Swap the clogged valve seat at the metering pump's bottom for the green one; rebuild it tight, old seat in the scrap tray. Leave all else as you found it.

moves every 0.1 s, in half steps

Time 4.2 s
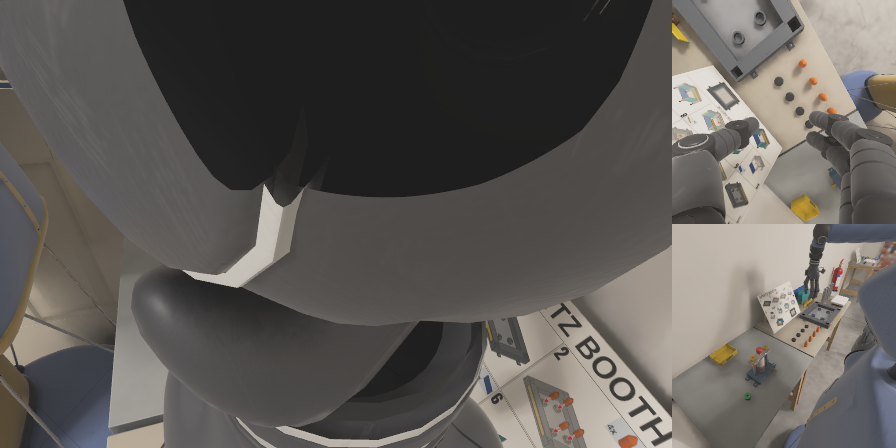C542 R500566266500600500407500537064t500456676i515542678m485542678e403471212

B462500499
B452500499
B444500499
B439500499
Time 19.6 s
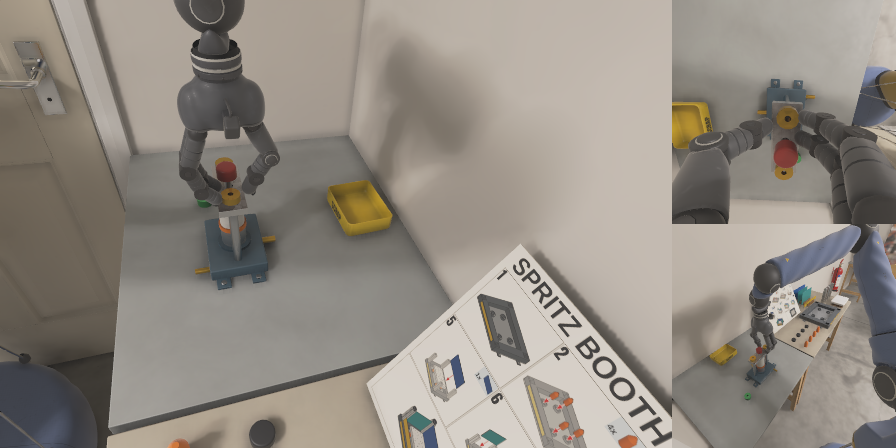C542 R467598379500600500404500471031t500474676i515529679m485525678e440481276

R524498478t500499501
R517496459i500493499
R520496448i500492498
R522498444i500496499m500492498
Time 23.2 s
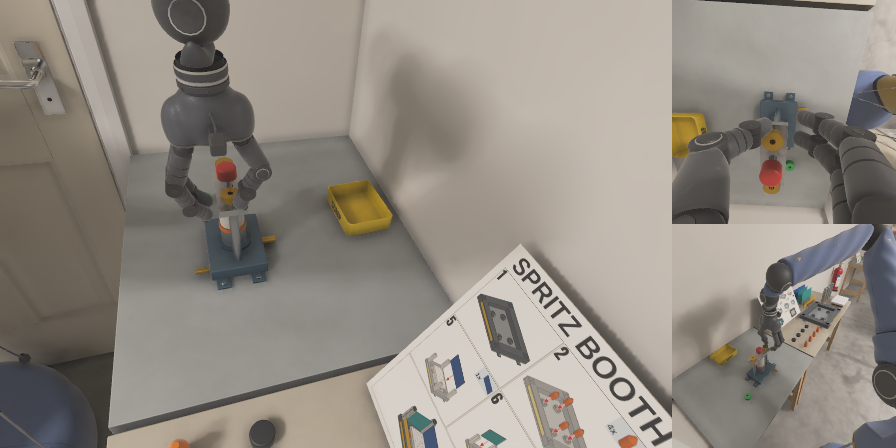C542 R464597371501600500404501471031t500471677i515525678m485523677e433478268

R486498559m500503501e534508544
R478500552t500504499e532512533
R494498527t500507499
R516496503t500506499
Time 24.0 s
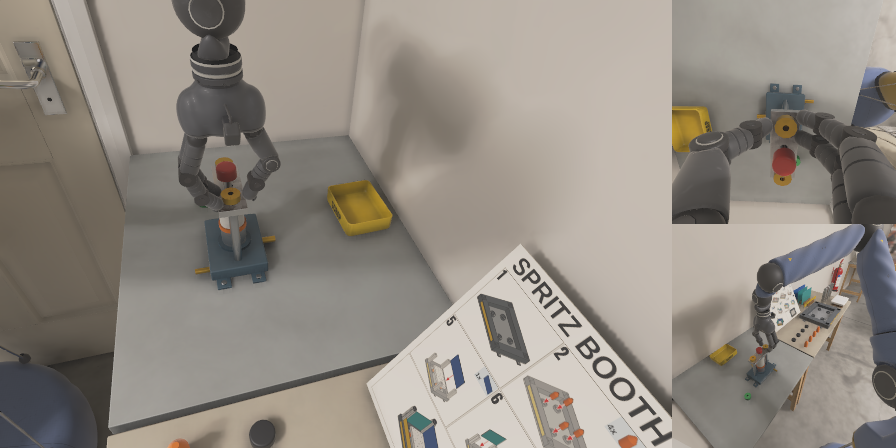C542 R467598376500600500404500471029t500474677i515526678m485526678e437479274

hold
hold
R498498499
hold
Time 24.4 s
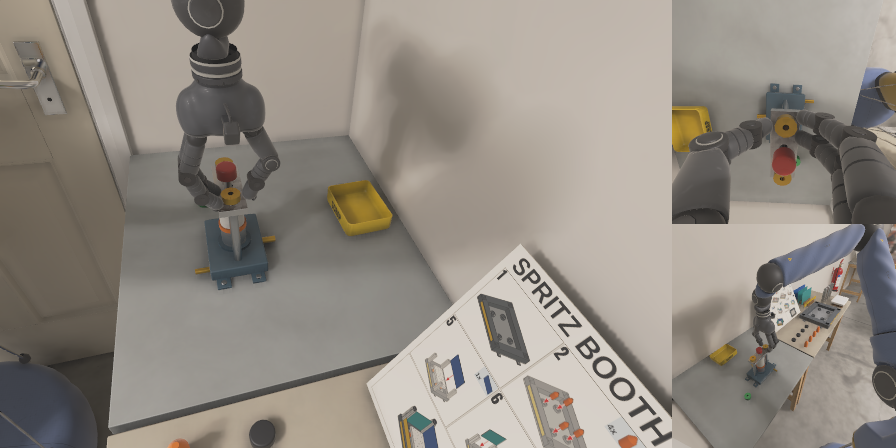C542 R467598376500600500404500471030t500473677i515526678m485526678e437479274

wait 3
Rt500503500i500497500m500497500
Rt500505500i500496500m500495500
Ri500496500
Rt500505500i500496500m500495500
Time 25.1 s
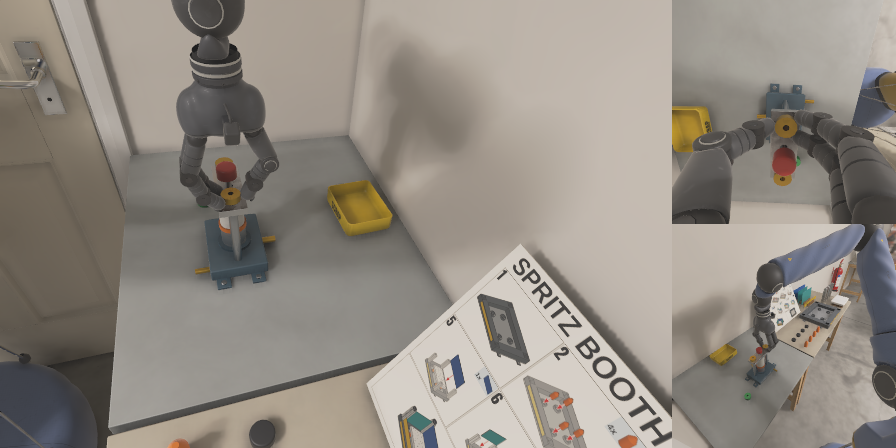C542 R467598376500600500404500471022t500477677i515523678m485522678e437479274

Rt500505500i500496500m500495500
Rt500499500i500500501m500495500
Rt500502499i500499499m500499499
Rt500507497i500495498m500496498
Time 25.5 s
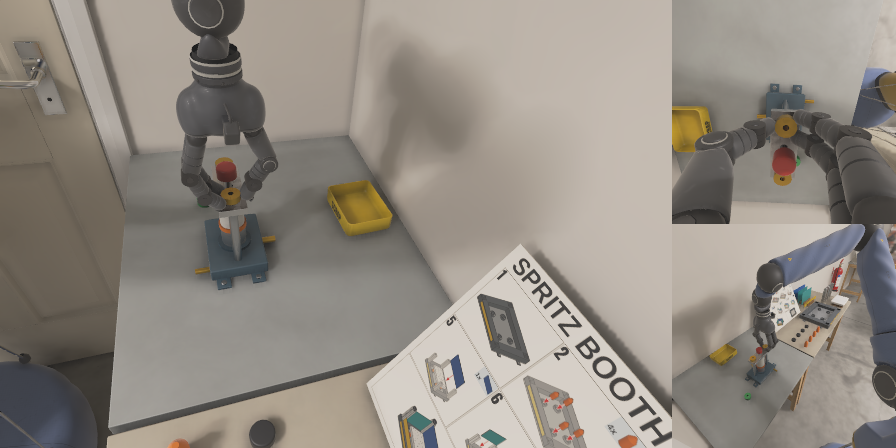C542 R467598376500600500404500471020t500478677i515522678m485519679e437479274

Rt500510497i500494498m500495498
Rt500509497
R496494499i500494498m500494498
R496490499
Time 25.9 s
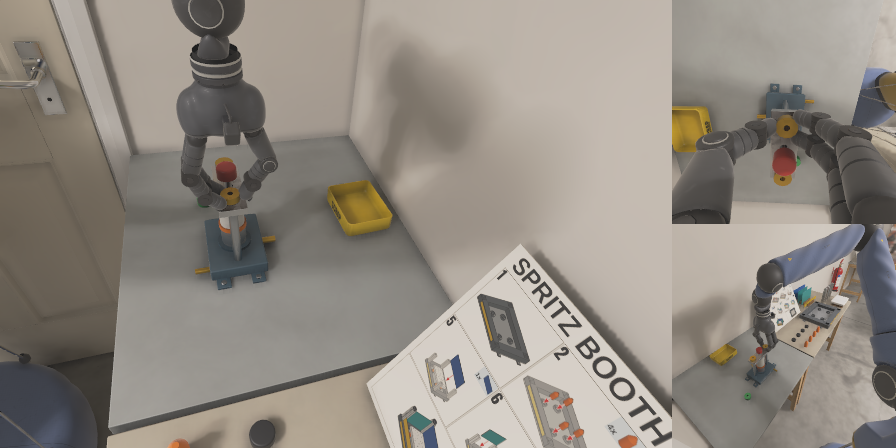C542 R467598376500600500404500471018t500480676i515521678m485520678e437479274

R496486499t500508497i500493498m500493498
R496482499
R497480495
R500488479t500509497
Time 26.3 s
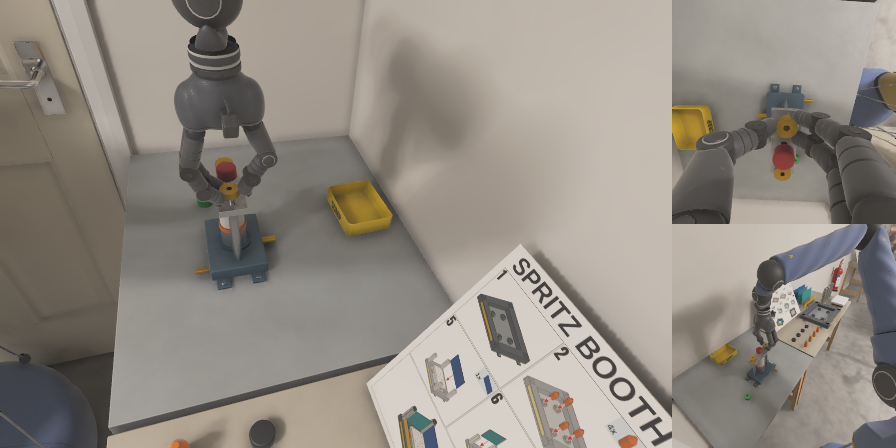C542 R467595375500600500404500470017t500480676i515521678m485519678e436478273

R502500459i500493498
R504512434t500511496i500492497m500492497
R506518418i500491497m500491497
R507528408
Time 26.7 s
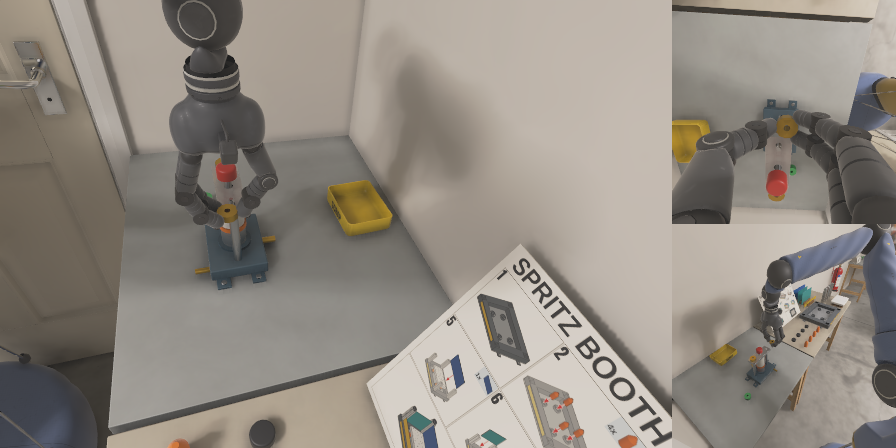C542 R469597362500600501404500470017t500480676i515520678m485519678e433483261

R508540406
R507554410
R506566418e482534449
R504576432
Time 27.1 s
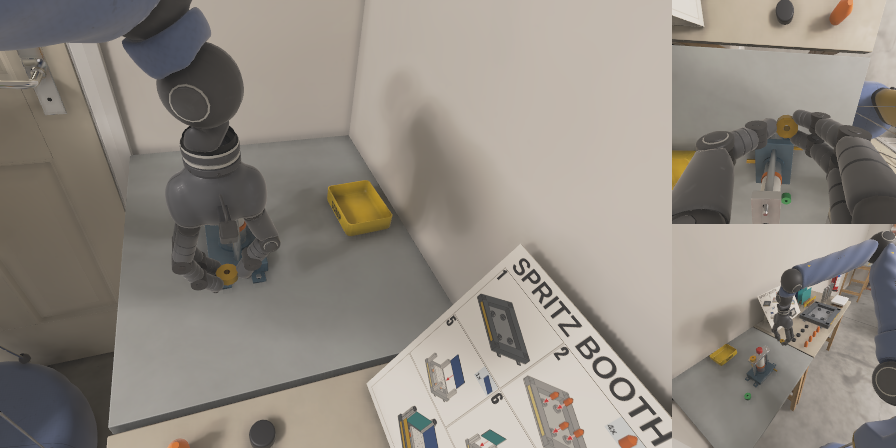C542 R471609343499600501405500470017t500480676i515520678m485519678e429492246

R502584446
R502582465
R500576479
R499560491
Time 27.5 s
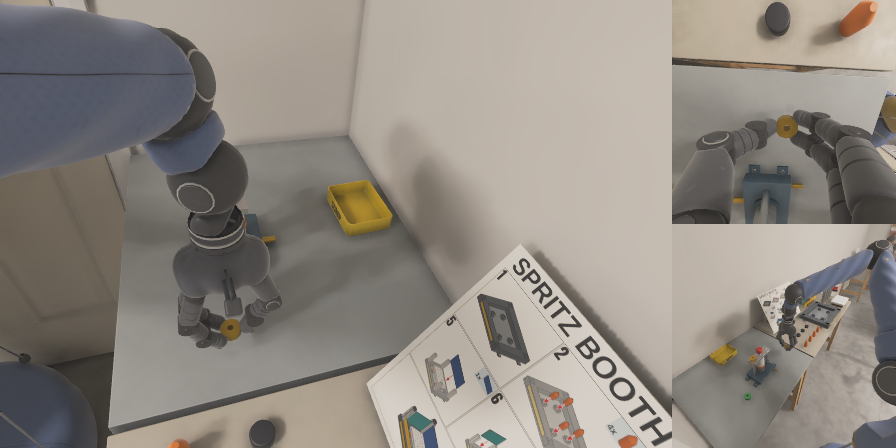C542 R472628335499600500405500470017t500480676i515520678m485519678e431499242

R497546497
R498530499
R498518499
R498506499
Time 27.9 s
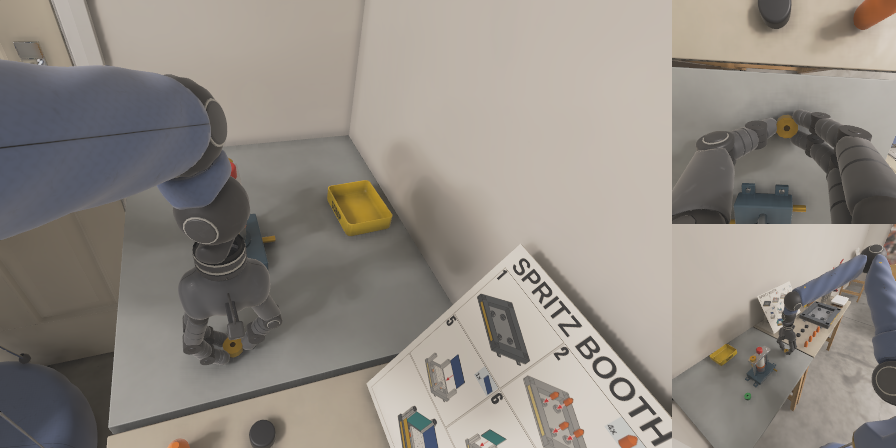C542 R472636334500600500404500470017t500480676i515520678m485519678e434503243

hold
hold
Rt500509497i500493498m500493498
Rt500503499i500497499m500497499
Rt500499500i500501500m500501500
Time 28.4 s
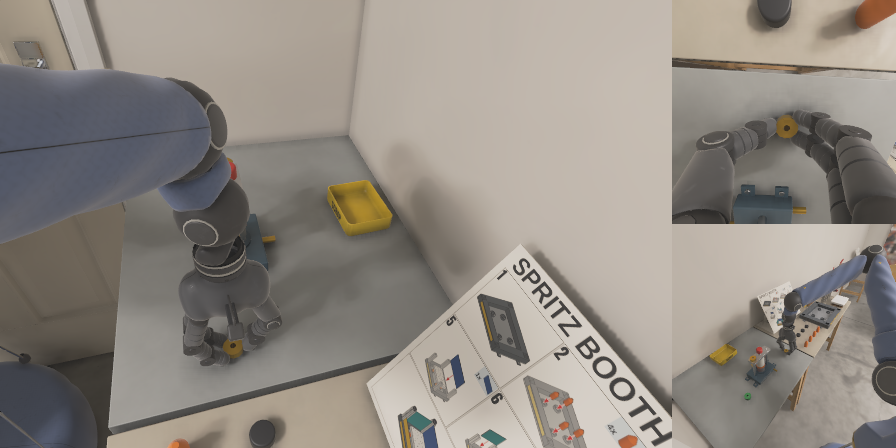C542 R472636334500600500404500470018t500480676i515521678m485519678e434504243

Rt500498500i500502500m500502500
Rt500497500i500503500m500503500
Rt500496500i500504500m500504500
Rt500495500i500505500m500505500
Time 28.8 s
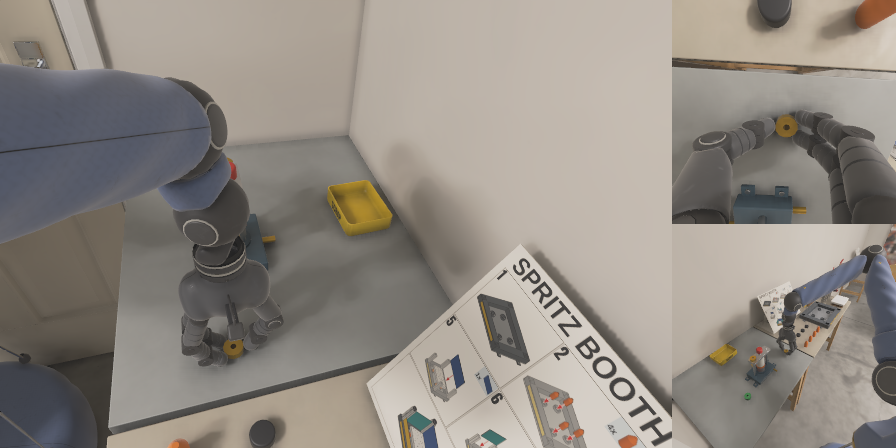C542 R472636334500600500404500470025t500476677i515524678m485523678e434504243

R497498501i500503500
Ri500501500
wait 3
R496496499
R498488499
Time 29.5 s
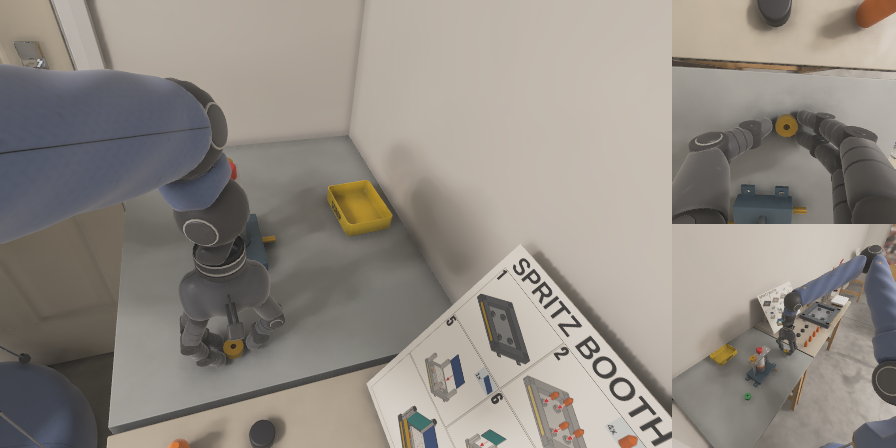C542 R472637335500600500404500470031t500473677i515526678m485526678e435504243

R498478499
R497462501
R497444503
R495424511
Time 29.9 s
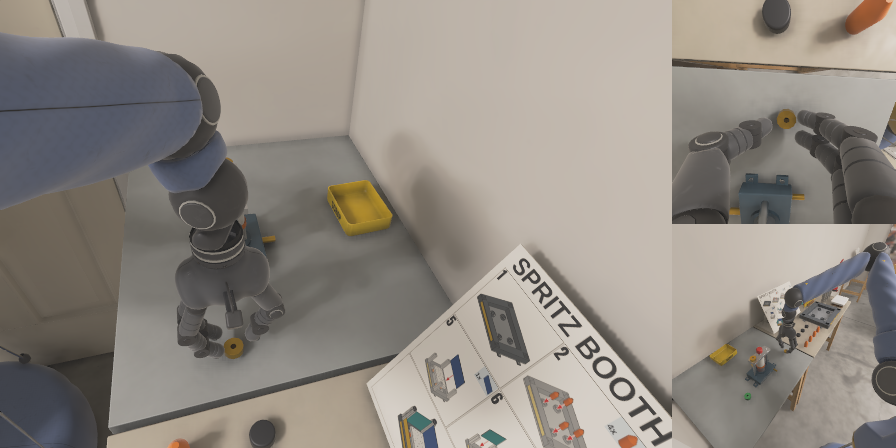C542 R472629335500600500404500470031t500473677i515526678m485526678e431500242

R493408521
R492402533
R490404545
R487412561e503462539
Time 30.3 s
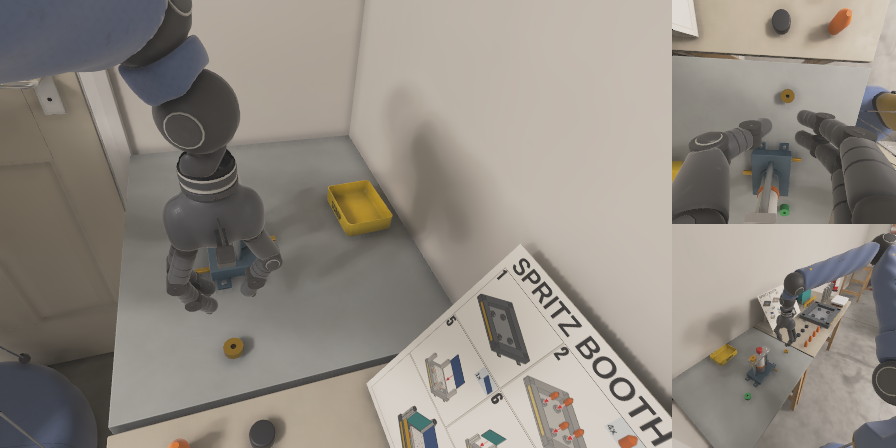C542 R471609342501600500404501470031t500473677i515526678m485526678e428492245

R484420571e508460549
R481428580e514462555
R482436586
R482446591
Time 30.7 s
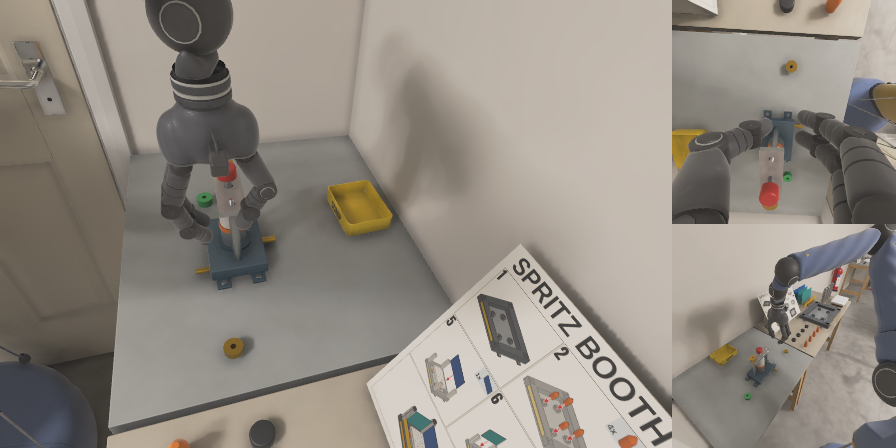C542 R468593358501600499404500470031t500473677i515526678m485526678e429481258

R481456595
R480464598
R479474602
R480486598
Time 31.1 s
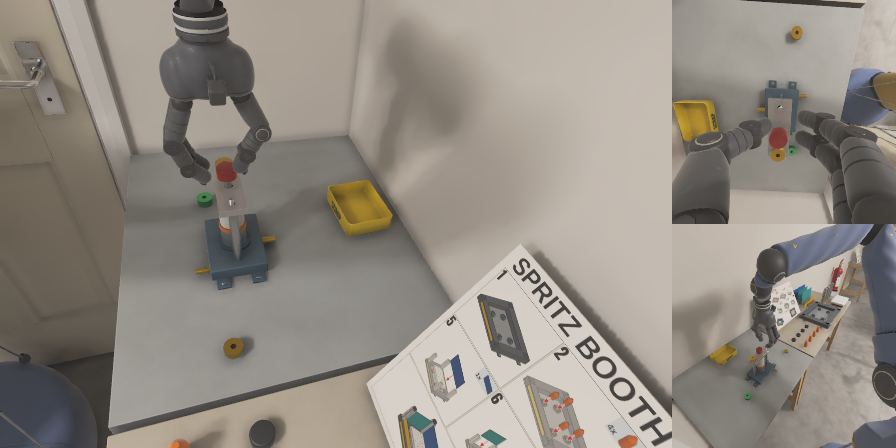C542 R463586380500600499404500471031t500473677i515526678m485526678e433472277

R483500589
R486516571
R490528553
R493538529
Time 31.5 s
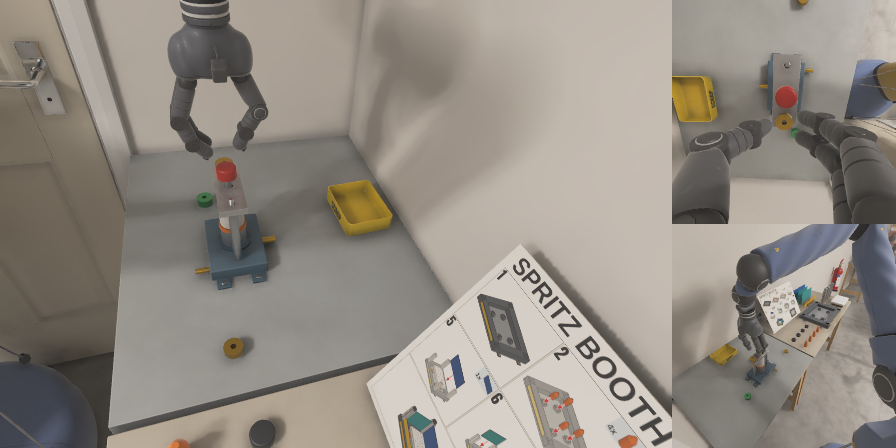C542 R460589396500600499404500471031t500473677i515526678m485526678e437470293

R496542511
R497538501
R498528499
R496514499
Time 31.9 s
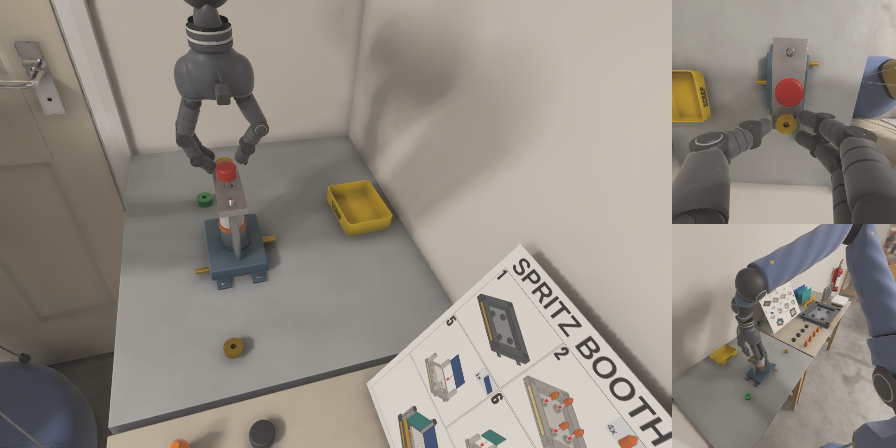C542 R460597398500600500404500471031t500473677i515526678m485526678e441473295

hold
hold
hold
hold
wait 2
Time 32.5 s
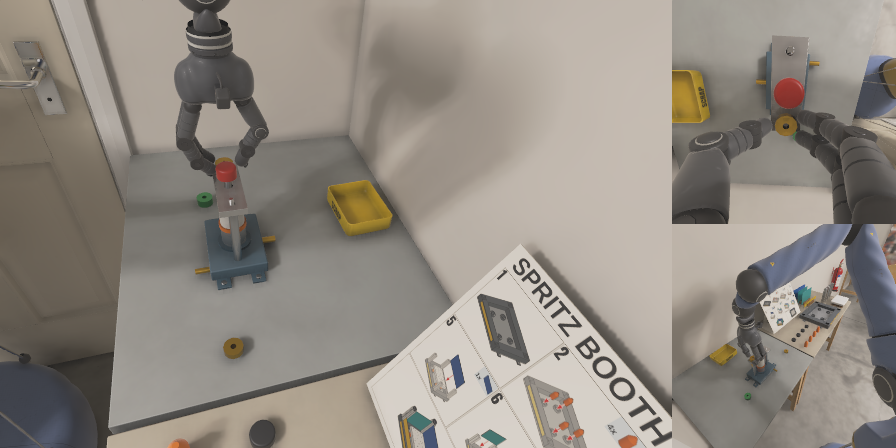C542 R460598398500600500404500471031t500473677i515526678m485526678e441474295

hold
hold
R486498477i500499500m500499500
R477498459
R482496490
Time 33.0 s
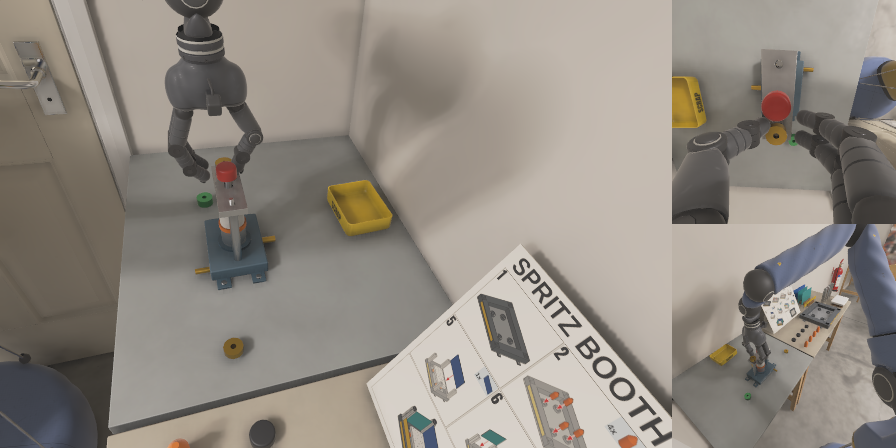C542 R458598393500600500404500471034t500469677i515526678m485526678e441475290

R487496536t500503499
R475498559t500506499
R469498560t500508498
R506496550t500508498
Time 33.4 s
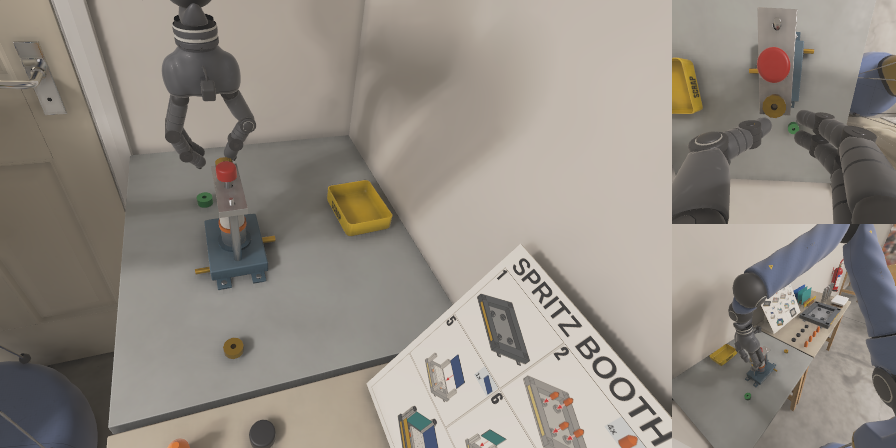C542 R454598404500600499404500471029t500474676i515525678m485525678e441472300

R549496536t500502499e535530530
R545498497t500499500e538544487
R519500458t500498501e517534451
R506496441
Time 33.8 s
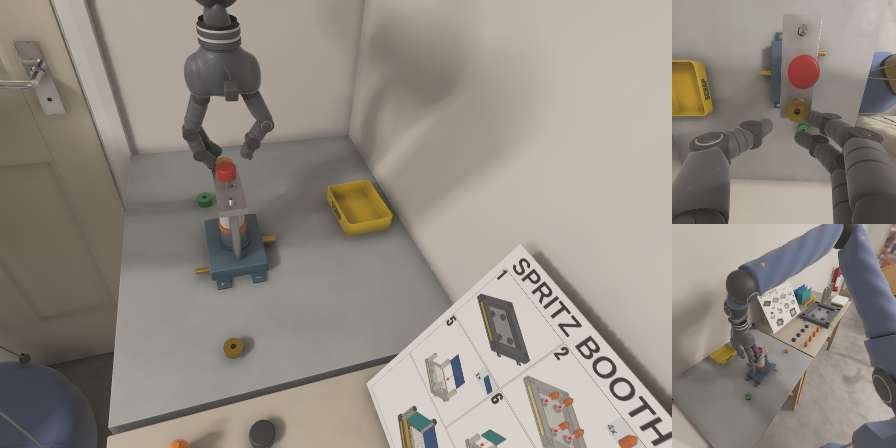C542 R462598402499600500404499471034t500474676i515536680m485525678e445477299

R509498444i500489498
R498498460i500487497
R483498474
R471498478i500499500m500494498
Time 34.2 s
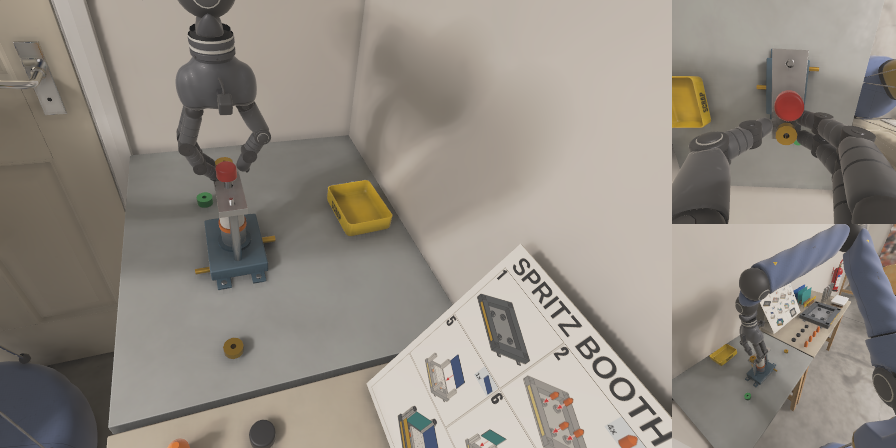C542 R461598394500600500404500471029t500473677i515523677m485527679e445480290

R467496484m500495499
R477494512m500499500
R485496541i500502500
R476498557i500501500m500501500
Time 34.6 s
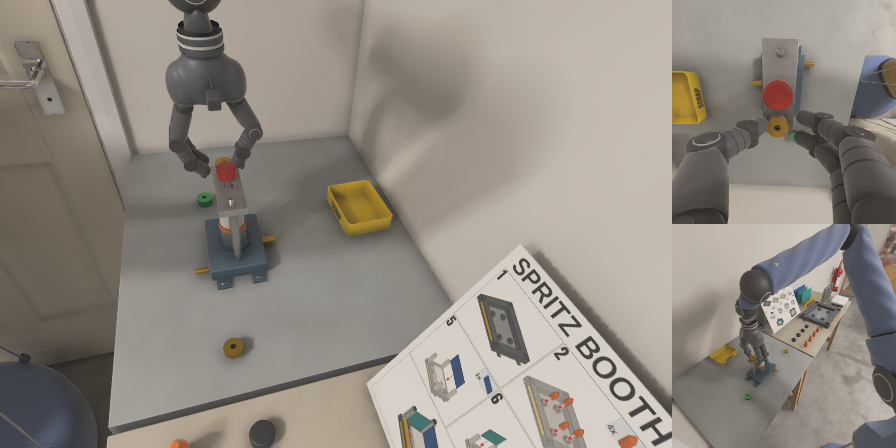C542 R457598398500600500404500471034t500468678i515525678m485525678e444478292

R468498555500498500500t500507498
R506496548t500507498
R549496536t500502499
R544498499t500499500
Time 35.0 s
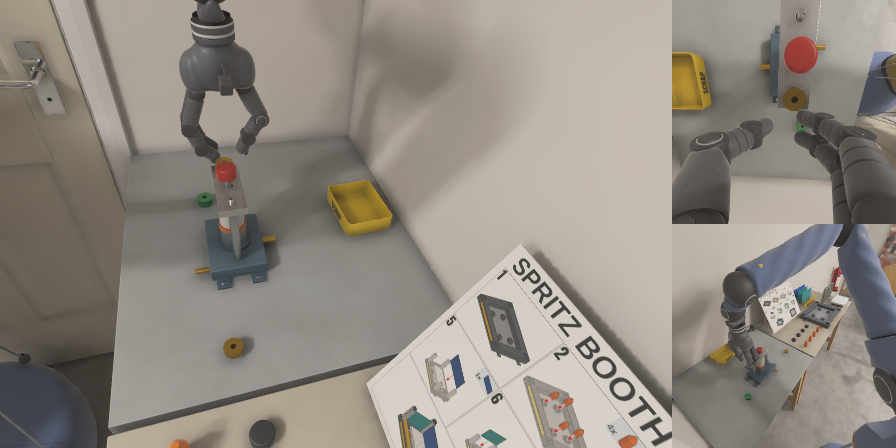C542 R461598407500600499405500470029t500474676i515525678m485525678e445475303

R517498459
R506496439
R512498441i500490498
R500498460i500488498
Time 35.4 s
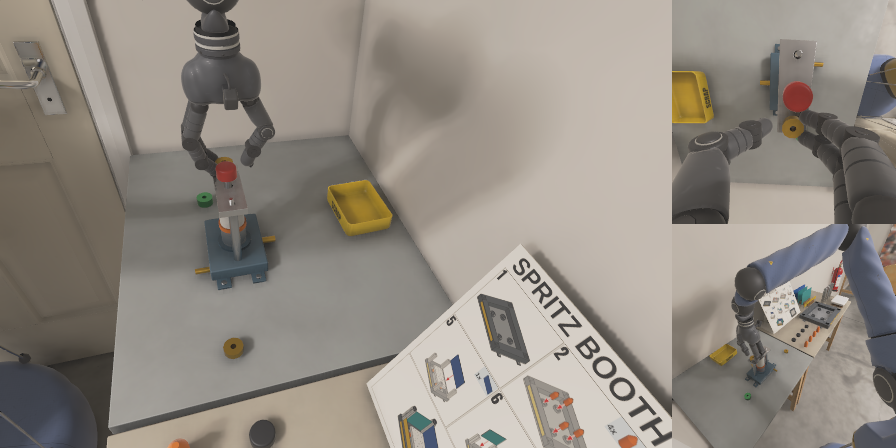C542 R463598397500600501404500471034t500473676i515527678m485531679e445479293

R481500473
R469498478i500499500m500493499
R468496482m500495499
R478496510m500499500
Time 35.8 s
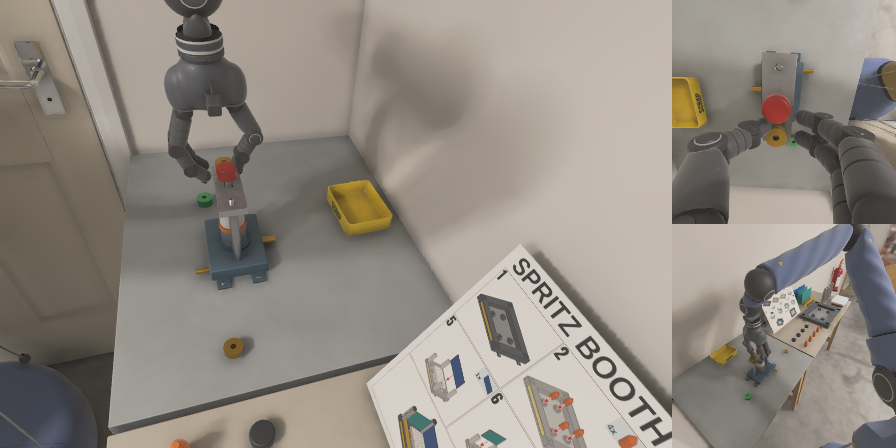C542 R458598393500600500405501470032t500470677i515524678m485525678e444479287

R485498541
R476498557t500504499i500501500
R468498555t500507499
R506496550t500507499
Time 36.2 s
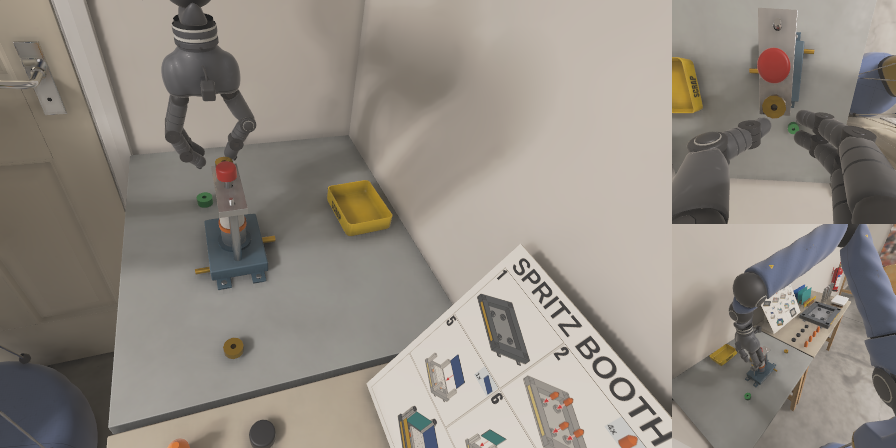C542 R454598404501600499405500470030t500473677i515525678m485525678e444475298

R549496538t500502500
R544498499
R517498457t500499500
R506496439t500499500
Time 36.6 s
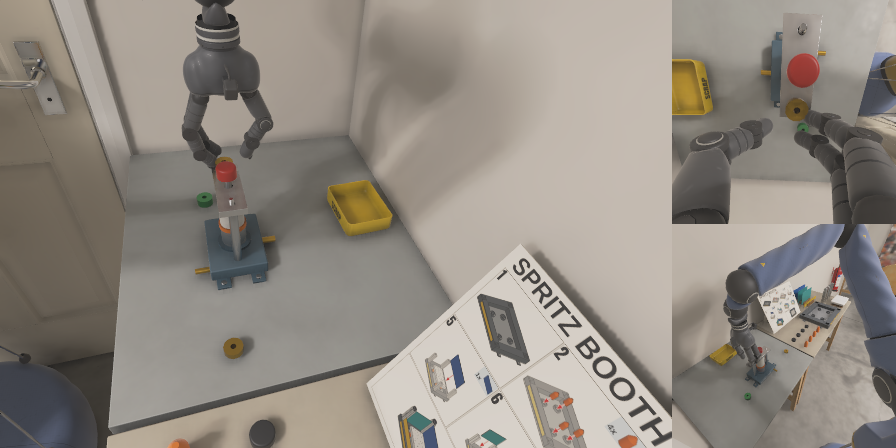C542 R461598402500600500404500471034t500474677i515535680m485525678e444476299

R512498441i500490498e504526445
R500498460i500488498
R481500473
R471498478i500499500m500493498
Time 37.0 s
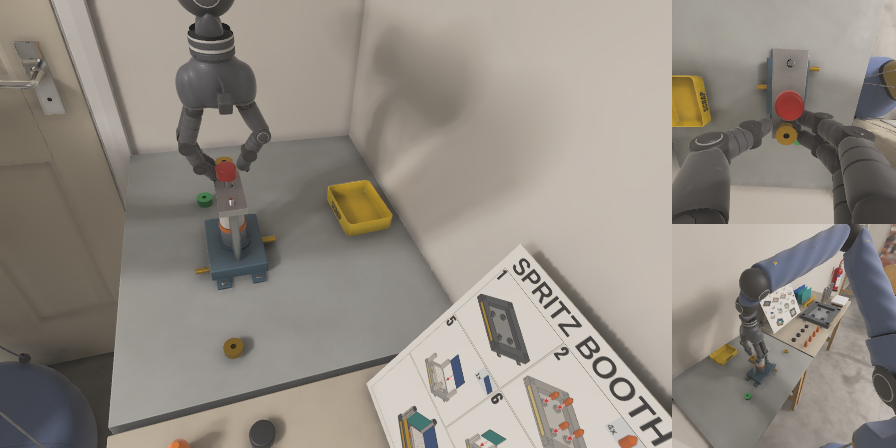C542 R461598394500600500404500470030t500473677i515523678m485527679e444479290

R468496482
R478496510m500499500
R485496541
R475498559t500504499i500501500
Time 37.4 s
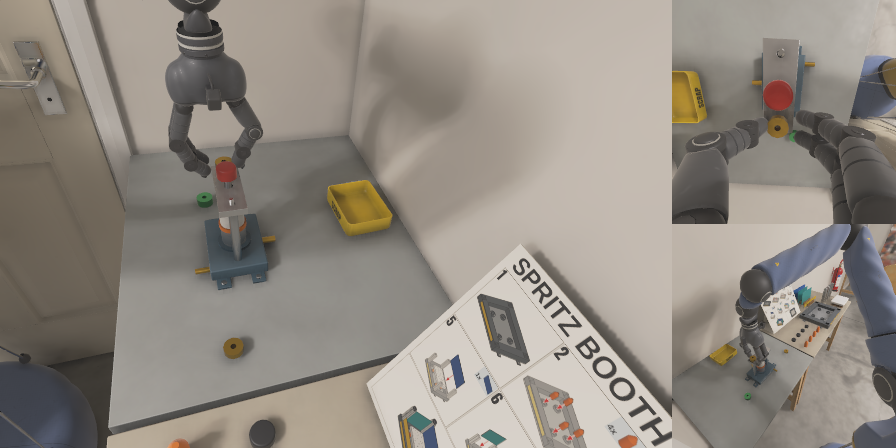C542 R457598398500600500404500471034t500468678i515525678m485525678e444478292

R468498557t500506498
R504496547t500507498
R548496536t500502500
R545498497
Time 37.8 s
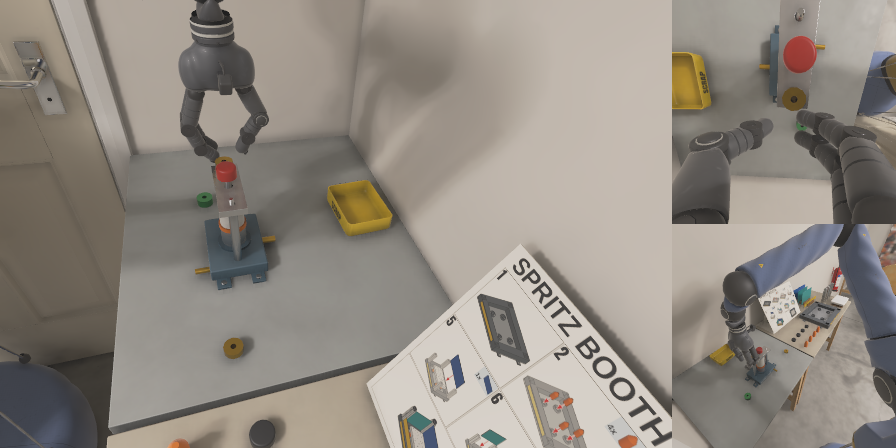C542 R461598407500600499405500470029t500474676i515525678m485525678e444475303

R519498460t500499501
R508496440t500499500
R512498441i500490498
R498498460i500487498
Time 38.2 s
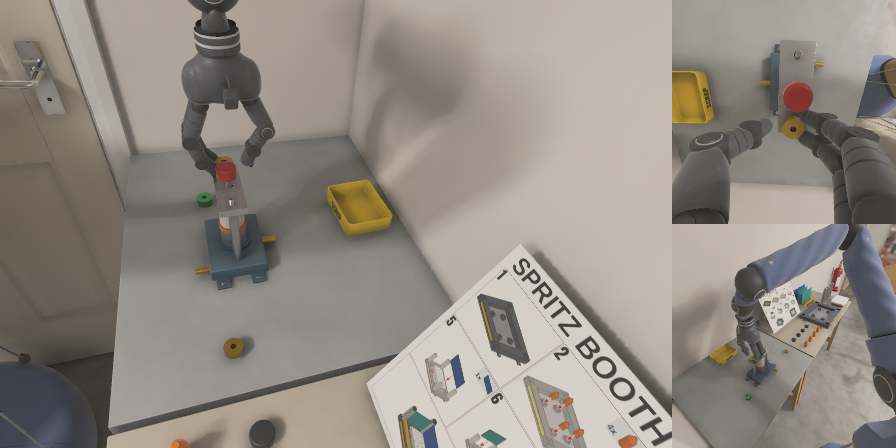C542 R463598397500600501404500471034t500473676i515528678m485531679e444478293

R481500473
R471498478i500499500m500493498
R468496482
R478496510m500499499
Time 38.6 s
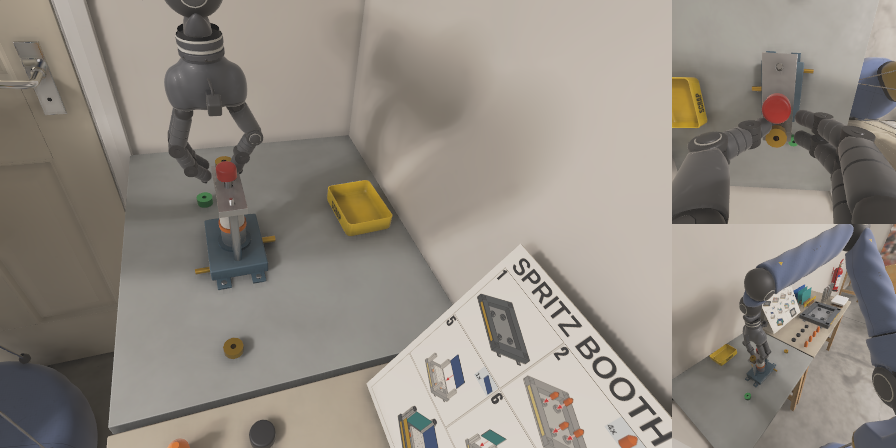C542 R458598393500600500405501470031t500470677i515524678m485525678e443479287

R485498541i500502500m500501500
R475498559t500504499
R468498557t500506499
R504496547t500507499
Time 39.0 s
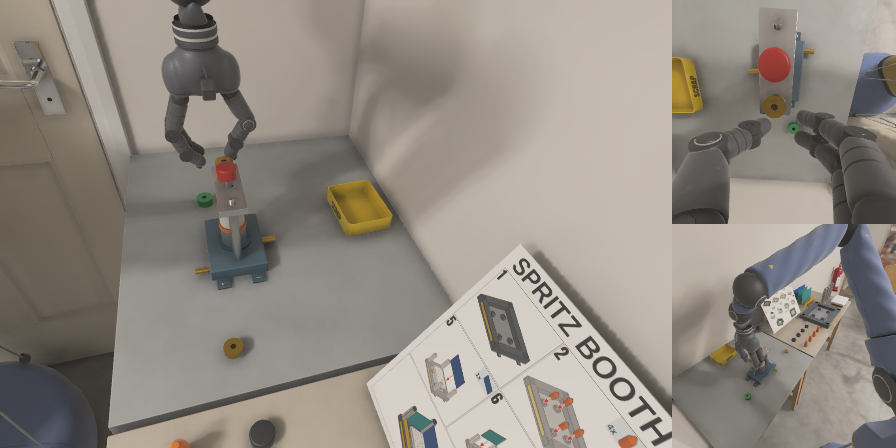C542 R454598404501600499405500470030t500473677i515526678m485526678e443475299

R548494536t500502500
R544498499
R519500460t500499500
R508496440t500499500i500497500
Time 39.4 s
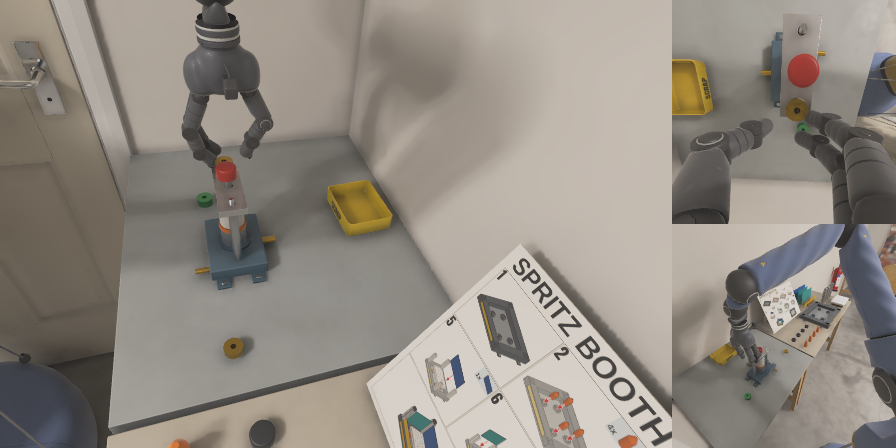C542 R462598402500600500404500471034t500474677i515535679m485526678e444476300

R512498441t500499500i500490499
R498498460i500487498
R483500474m500495499
R483498488i500499499m500493499
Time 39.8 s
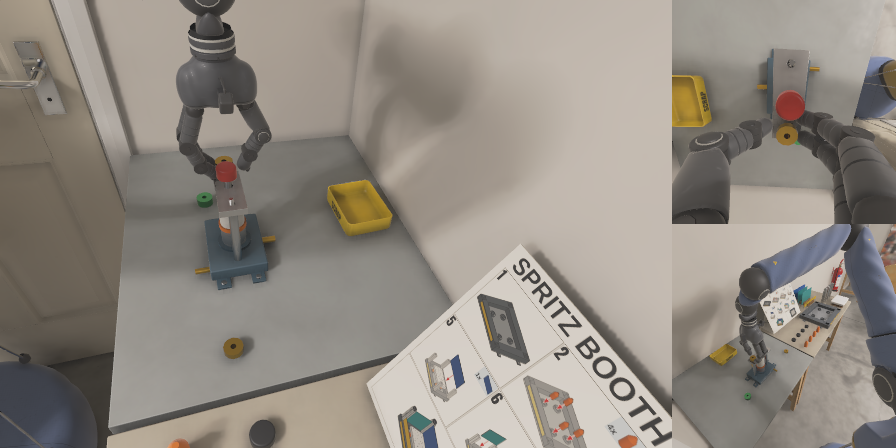C542 R461598394500600500404500470030t500473677i515523678m485528678e444478290

Ri500502500m500494499
Rm500498500
hold
R495496496
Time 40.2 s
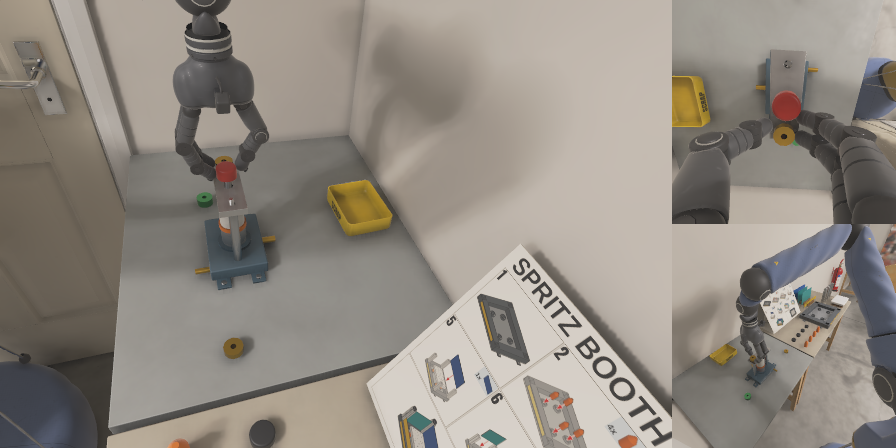C542 R461598394500600500405500470030t500473677i515525678m485526678e443478290

R485496489
R475496486e506512481
R479498512
R484500543
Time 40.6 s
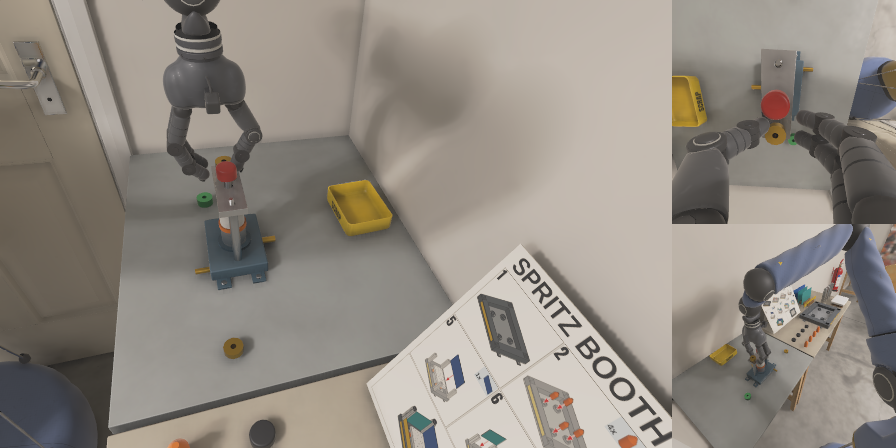C542 R458598395501600500404501471034t500468678i515525678m485525678e444478289

R476498557t500504499
R468496555t500507498
R504496547t500507498
R549496538t500502499
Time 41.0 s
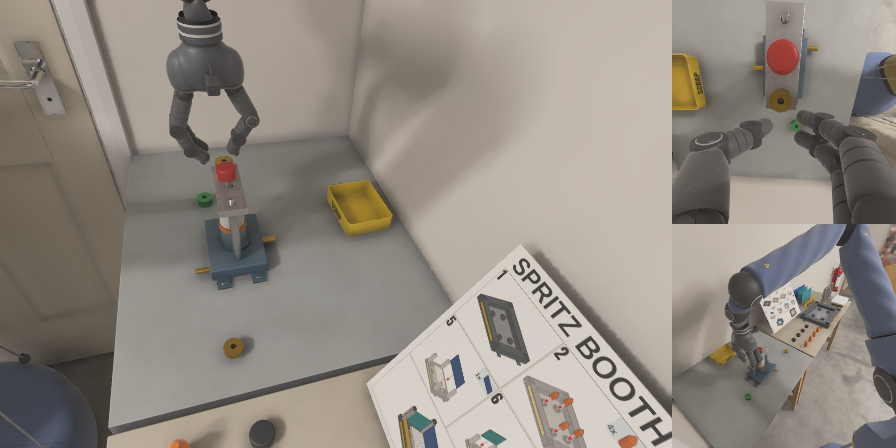C542 R457597406501600499405500470028t500474676i515525678m485525678e444474301

R546498500t500499500
R517500459
R506496439t500499501
R510498440i500490499
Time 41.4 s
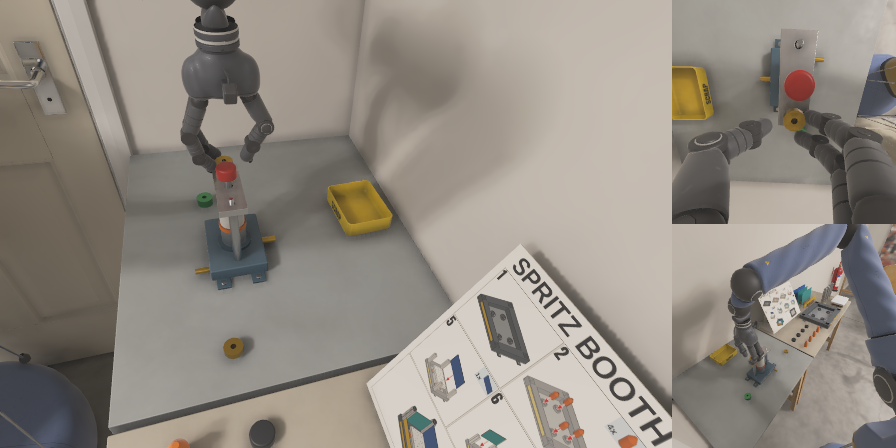C542 R462597399500600500404500471034t500473676i515533679m485526678e445477296

R498498460i500488498
R482500471m500496499
R472498477i500499500m500494499
R468496482i500501500
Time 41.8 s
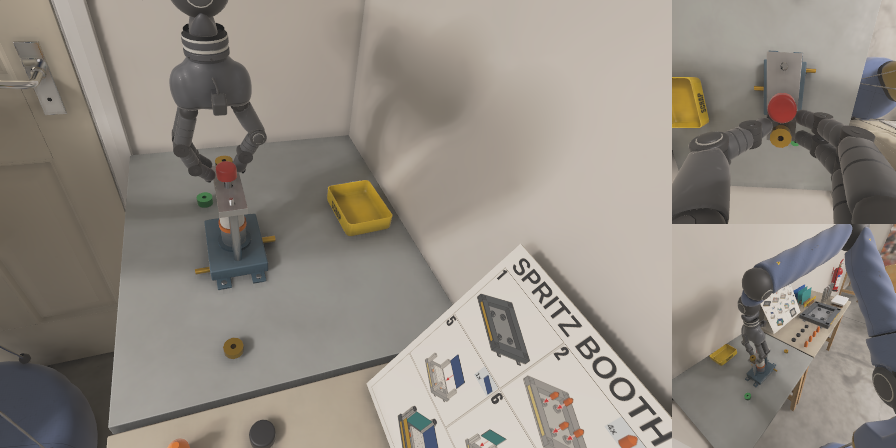C542 R460598393500600500404500470029t500473677i515524678m485526678e444479288

R477496512m500499500
R484498543
R476498557
R468498555t500507498
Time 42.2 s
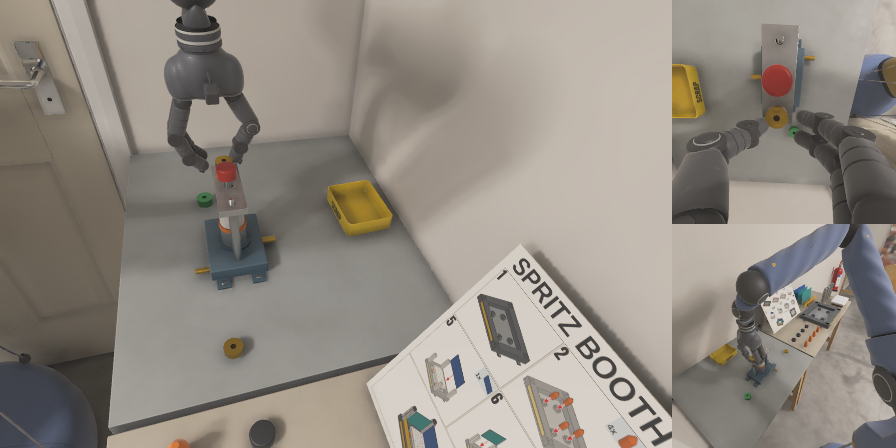C542 R455598401500600499404500470032t500470677i515525678m485525678e443476296

R506496548t500507498
R549496538t500502499
R544498499
R517498459t500499501
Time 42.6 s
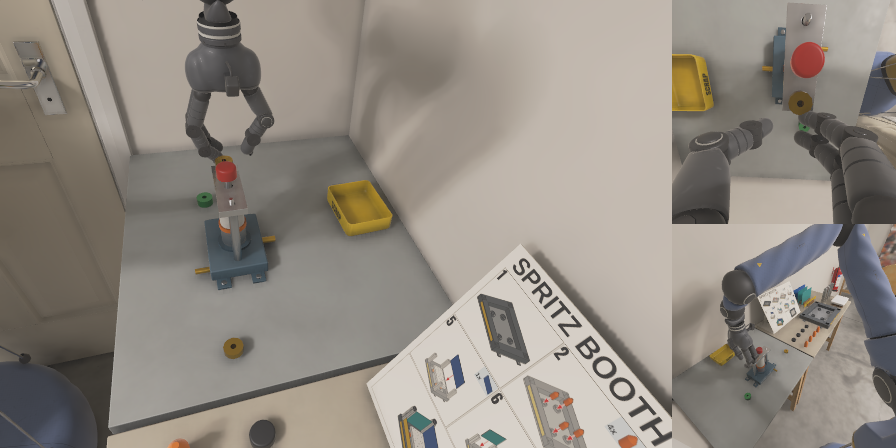C542 R461598407500600500405499470030t500474676i515528678m485525678e444475303

R506496439
R510498440i500490498
R500498458i500488498
R483500474
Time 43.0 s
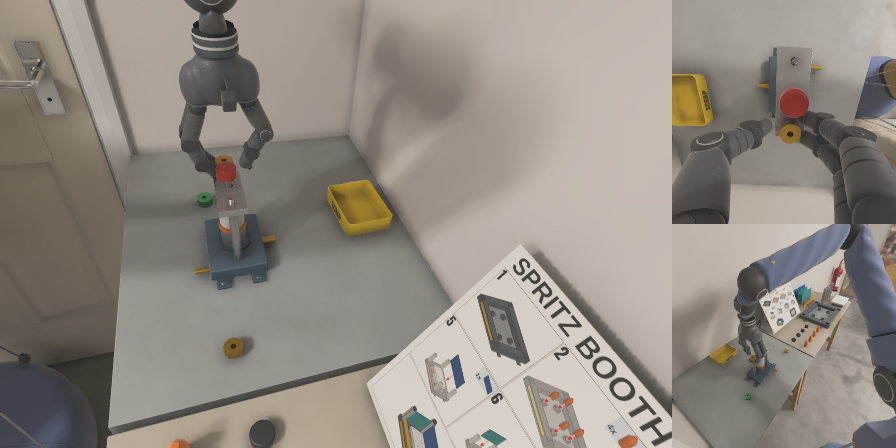C542 R462598395500600501404500470032t500473677i515525678m485530679e444478291

R471498478i500499500m500494499
R466496481m500495498
R476496509i500502500m500499499
R485498541t500501499
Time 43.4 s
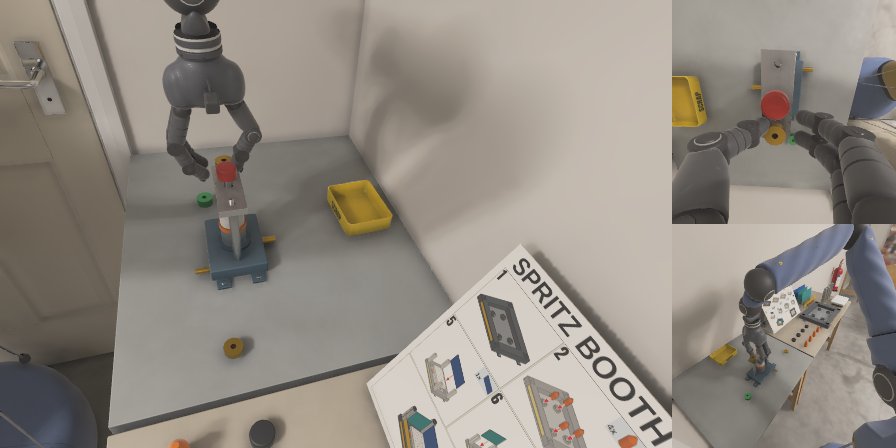C542 R458598394501600500404501471034t500468678i515525678m485525677e443478289

R475498559t500505498
R468498557t500507498m500501501
R506496548t500507498
R549494536t500502499
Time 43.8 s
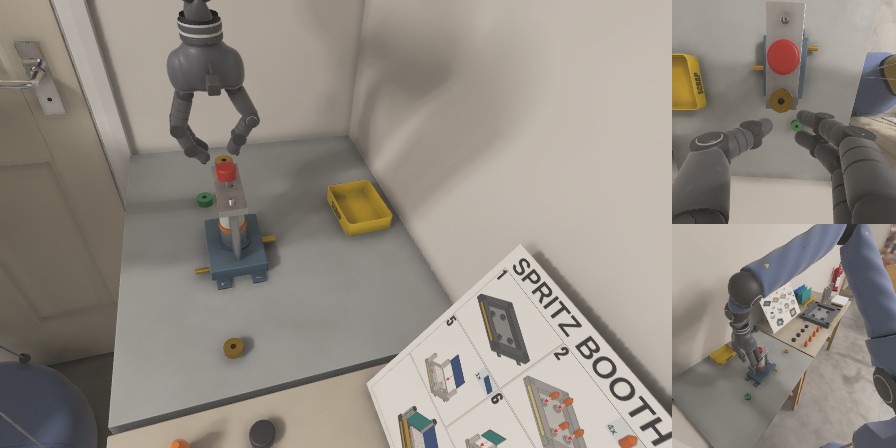C542 R457597406501600499405500470029t500474676i515525678m485526678e443474302

R544498499t500499500
R517498459e507524456
R508496440
R512498441i500490499
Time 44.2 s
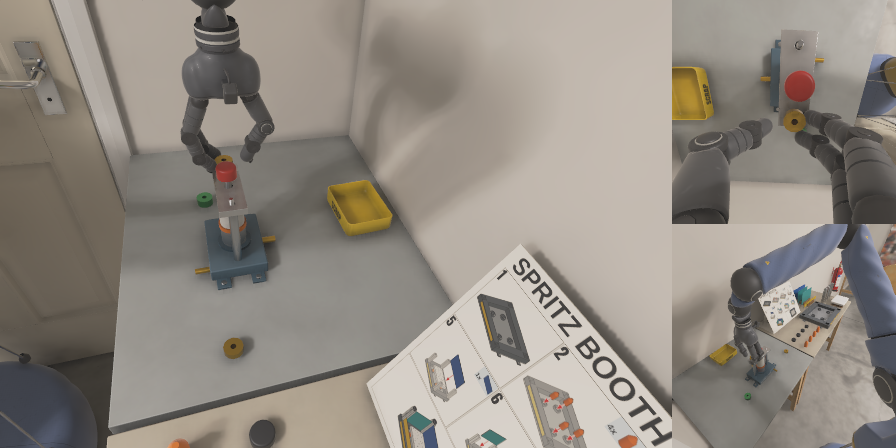C542 R463597399500600500404500471034t500473676i515533679m485527679e444477296

R498498460i500487498
R479500473
R469498478i500499499m500493498
R467496484m500495498
